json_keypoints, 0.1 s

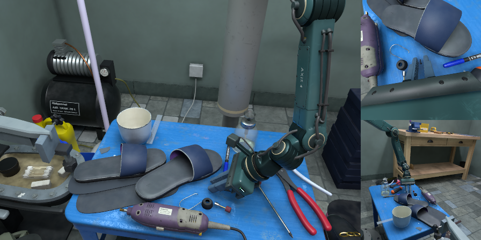R 410 -47 19, -12 -65 -75, -98 17 0, 15. Camera 894 -66 624, -77 -12 -63, -15 99 0
{"arm": {"points": [424.3, 31.2, 108.5, 427.2, -50.4, 18.8, 392.8, -44.4, 19.0]}}

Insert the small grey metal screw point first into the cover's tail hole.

{"arm": {"points": [424.4, 32.2, 105.8, 427.4, -49.3, 16.1, 393.1, -43.3, 16.2]}}
